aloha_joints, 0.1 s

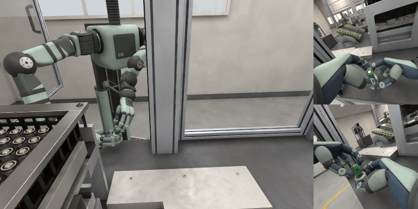R joints 83 71 23 91 -60 -17 -17, 444 -322 55, 24 93 -27, 97 -25 1, 27, tips 13 18 104, 20 58 105, 5 57 105, -8 35 49. L joints 90 -23 70 68 32 25 -9, 447 -314 94, -11 -53 -84, -96 26 -4, 34, tips 13 -16 105, 20 -63 106, 6 -63 106, -8 -34 55. Torso joints 730. Camera 916 -582 444, -62 64 -45, 73 68 -2
[1.577, -0.393, 1.221, 1.181, 0.564, 0.433, -0.162, 0.42, 0.013, -0.016, 0.105, 0.020, -0.063, 0.106, 0.006, -0.063, 0.106, -0.008, -0.034, 0.055, 1.451, 1.241, 0.401, 1.583, -1.045, -0.299, -0.299, 0.34, 0.013, 0.018, 0.104, 0.020, 0.058, 0.105, 0.005, 0.057, 0.105, -0.008, 0.035, 0.049, 0.730]

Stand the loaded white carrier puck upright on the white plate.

[1.633, -0.325, 1.264, 1.313, 0.617, 0.465, -0.113, 0.42, 0.013, -0.016, 0.105, 0.020, -0.063, 0.106, 0.006, -0.063, 0.106, -0.008, -0.035, 0.055, 1.457, 1.241, 0.404, 1.569, -1.041, -0.306, -0.286, 0.15, 0.014, 0.024, 0.103, 0.019, 0.055, 0.105, 0.006, 0.053, 0.104, -0.008, 0.035, 0.049, 0.730]
